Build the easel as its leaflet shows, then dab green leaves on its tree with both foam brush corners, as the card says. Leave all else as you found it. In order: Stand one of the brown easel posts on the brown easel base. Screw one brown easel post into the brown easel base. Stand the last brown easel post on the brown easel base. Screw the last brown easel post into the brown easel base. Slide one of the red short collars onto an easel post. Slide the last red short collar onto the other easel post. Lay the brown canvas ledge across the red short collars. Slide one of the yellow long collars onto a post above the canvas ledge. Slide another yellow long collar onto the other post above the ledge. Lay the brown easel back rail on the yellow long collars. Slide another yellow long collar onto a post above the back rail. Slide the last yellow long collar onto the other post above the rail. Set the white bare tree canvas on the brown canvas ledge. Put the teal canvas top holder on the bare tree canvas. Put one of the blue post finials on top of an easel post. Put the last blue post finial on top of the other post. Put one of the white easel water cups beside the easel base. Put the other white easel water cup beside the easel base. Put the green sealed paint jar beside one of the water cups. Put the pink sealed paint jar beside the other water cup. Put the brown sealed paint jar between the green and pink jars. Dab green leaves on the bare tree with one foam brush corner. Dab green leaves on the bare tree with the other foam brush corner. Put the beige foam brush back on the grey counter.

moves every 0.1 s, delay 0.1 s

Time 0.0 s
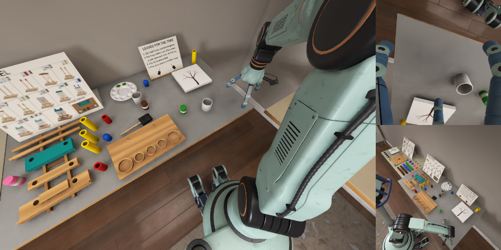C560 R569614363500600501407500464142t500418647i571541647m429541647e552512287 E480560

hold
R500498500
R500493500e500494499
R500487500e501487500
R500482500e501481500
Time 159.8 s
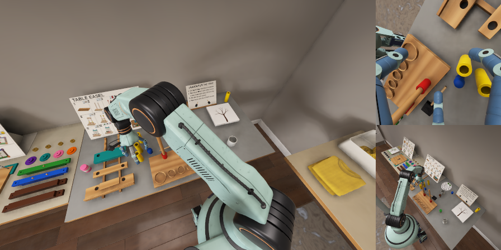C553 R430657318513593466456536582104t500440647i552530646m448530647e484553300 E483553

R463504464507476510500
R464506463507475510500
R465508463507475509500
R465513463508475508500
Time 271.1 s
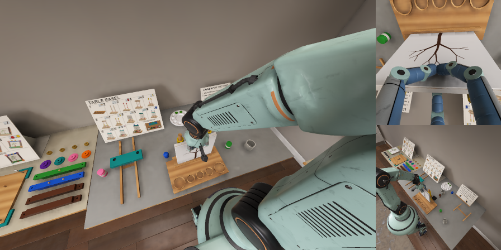C553 R510628321501598521403496524010t500490643i507500641m480509648e548505260 E483553

hold
R500500500500500500500t500503498i492502497m518489490
Rt500501499i497502499m506496497
Rt500499500i501501500m499501500
Rt500497500i503502500m497502500
Rt500495501i505503501m496502500
Rt500483502i513509504m492506499
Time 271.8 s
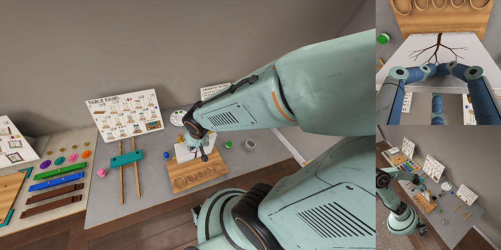C553 R511628320501598521403496524013t500489643i508501641m478510648e548505260 E483553

Rt500484503i514511505m495505499
Ri512510504m498503499
hold
R499499500t500494501i508506502m497502500
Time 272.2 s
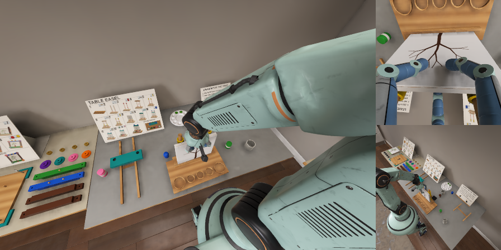C553 R511628320501598521403496524040t500472646i522511645m472515647e548505260 E483553

R496491498t500482500i517510501m487508500
R493483496t500472500i525515501m477514500
R490476493t500475500i523513500m479513500
R486471493499500500500
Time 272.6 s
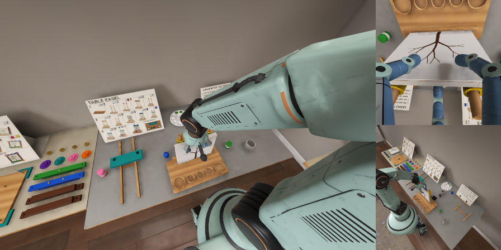C553 R509624320501598521403496524072t500455647i538521647m462522647e550505257 E483553

R478472497497499500500m494504499
R470475501494498500500
R458477505492497500500
R447478507491496501500i500501500
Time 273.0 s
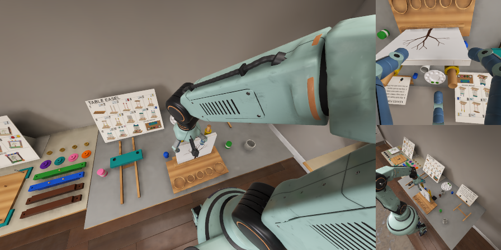C553 R501613318501598519403497523103t500440647i552529647m448530647e552505256 E483553

R441485508490496501500
R439496507491497501500
R440512506493498500500
R444526505496498500500
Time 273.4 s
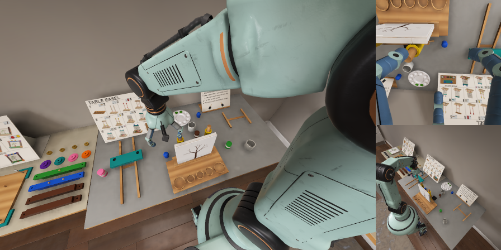C553 R475605320500600503401500517104t500440647i552530647m448530646e537508269 E483553

R450538504
R454545502
R456547501
R457546502
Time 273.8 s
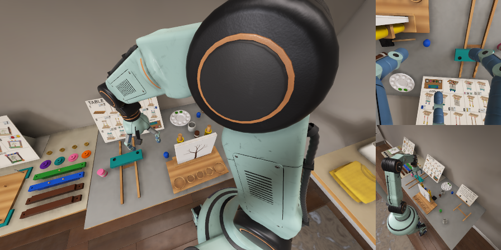C553 R454618321501600499401502515104t500440647i552530647m448530646e516517281 E483553

R454545502
R451543503
R451543502
R454545502
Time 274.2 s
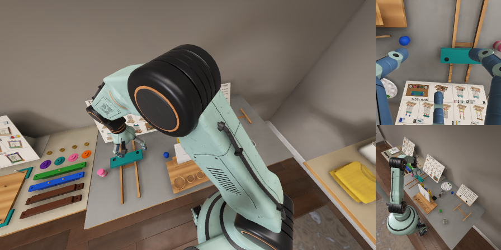C553 R431639322501600499401502515104t500440647i552530647m448530646e496531288 E483553

R457548502501501502500
R461550501
R469548501
R478544501
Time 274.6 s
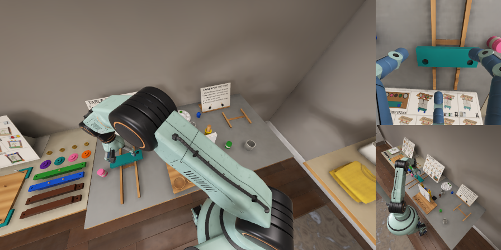C553 R412659322501600499401501516104t500440647i552530647m448530646e479552291 E483553

R488533501
R495523501
R499512501
hold
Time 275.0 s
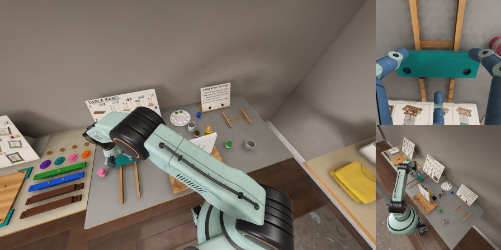C553 R406674322500600500401500516104t500440647i552530647m448530646e473565292 E483553

hold
hold
R501507502
R502514503
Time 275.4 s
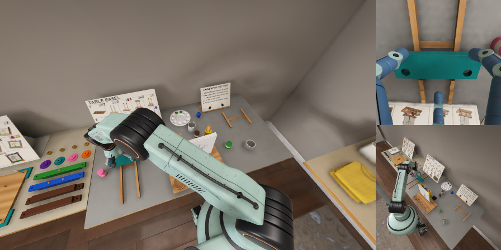C553 R406675322500600500401500516104t500440647i552530647m448530646e473566293 E483553

R501519502
R501520500
R501519500
R500514500
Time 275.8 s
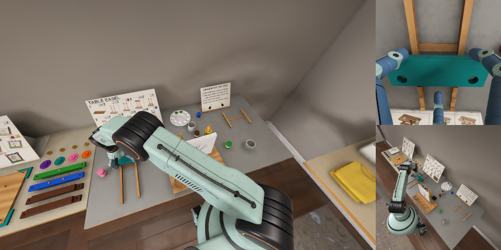C553 R406683323500600500401500516104t500440647i552530647m448530646e471571294 E483553

R500508500
hold
hold
Rt500506500i496497500m505497500
Rt500512500i490494500m511494500
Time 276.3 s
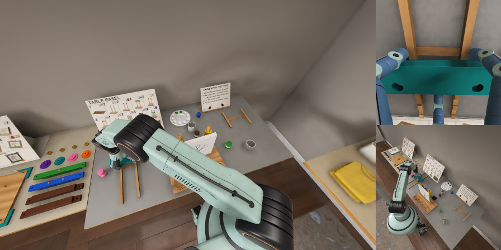C553 R406687323500600500401500516104t500440647i552530647m448530646e470573294 E483553

Rm511494500
Rt500507500i490494500m506497501
Rt500504500i496497500m497501500
Rt500491500i496498500
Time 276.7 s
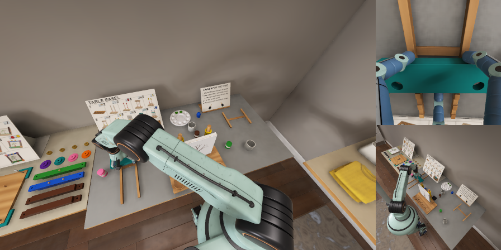C553 R406687323500600500401500516085t500450647i544525647m456526647e471573294 E483553

Ri495498500
hold
Rt500510499i493497499m508496500
Rt500519498i487493497m516491498
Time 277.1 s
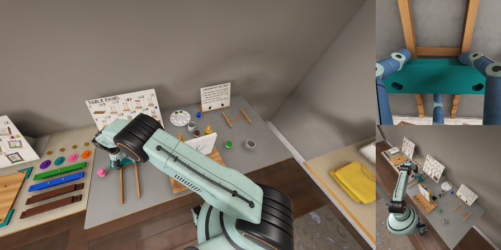C553 R406686323500600500401500516088t500443647i539522647m453527647e471573294 E483553

Rt500522497i481490494m522487496
Ri483492495
R500498500t500515497i480493495m525486495
R500492500t500512498i485499497m524487495
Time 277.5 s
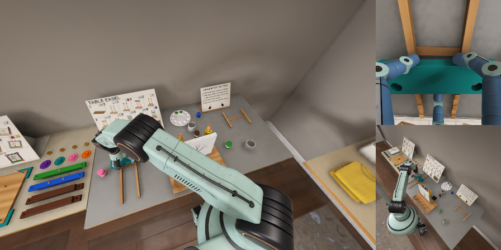C553 R406687323500600500401500516070t500458646i533514645m455525646e471573294 E483553

R500485500t500507499i489504499m521488497
R500483500t500502500i494510500m516489498
R500485500t500499501i496512501m513490499
R500490500t500497501i498511501m511491499
